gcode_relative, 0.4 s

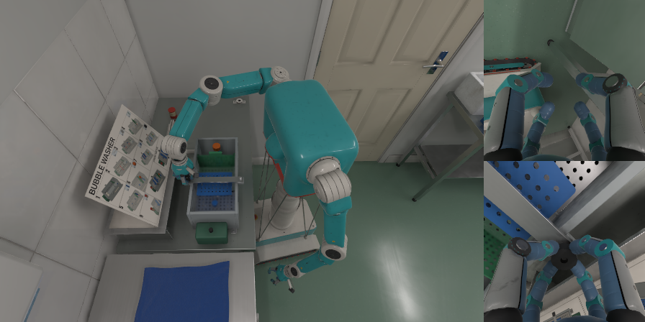R 511 24 984, -2 1 -100, 98 -17 -2, 22, tips 0 -17 121, 17 0 121, 0 18 121, -19 0 121. L 175 372 414, 45 -15 -88, 57 80 16, 40, tips 0 27 123, 26 0 123, 0 -26 123, -26 0 123. Base. Camera 394 634 1883, -12 -58 -81, -98 21 -1

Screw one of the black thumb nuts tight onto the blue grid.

T1 G91 G1 X0.0 Y0.7 Z-0.3 A-0.9 B0.2 C-48.3 S7.7
T2 G91 G1 X0.0 Y0.0 Z0.0 A0.0 B0.0 C0.0 S39.4
